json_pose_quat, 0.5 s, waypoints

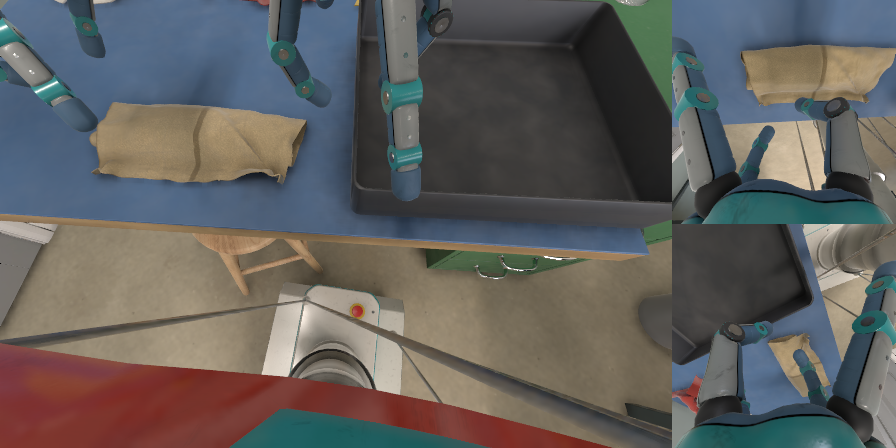R 295 18 123, 0 0 -100, -40 92 0, 36, tips 0 -25 123, 96 0 109, 0 25 123, -92 0 112. L 294 259 119, 0 -1 -100, 73 -69 1, 37, tips 0 25 123, 96 0 109, 0 -25 123, -96 0 109. Base. Head 9 69. Camera 131 8 259, 36 5 -93, 15 -99 0
{"right": {"position": [0.295, 0.018, 0.123], "rotation": [0.002, 0.204, -0.979, 0.001], "gripper": 0.036, "thumb": [0.000, -0.025, 0.123], "index": [0.096, 0.000, 0.109], "middle": [0.000, 0.025, 0.123], "ring": [-0.092, 0.000, 0.112]}, "left": {"position": [0.294, 0.259, 0.119], "rotation": [0.005, 0.919, 0.395, -0.002], "gripper": 0.037, "thumb": [0.000, 0.025, 0.123], "index": [0.096, 0.000, 0.109], "middle": [0.000, -0.025, 0.123], "ring": [-0.096, 0.000, 0.109]}, "base": [0.000, 0.000, 0.000], "head": [0.150, 1.198]}

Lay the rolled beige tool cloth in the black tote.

{"right": {"position": [0.296, 0.019, 0.123], "rotation": [0.003, 0.204, -0.979, 0.001], "middle": [0.000, 0.024, 0.123], "ring": [-0.096, 0.000, 0.109]}, "left": {"position": [0.295, 0.259, 0.118], "ring": [-0.096, 0.000, 0.108]}, "base": [0.032, -0.006, 0.159], "head": [0.150, 1.196]}
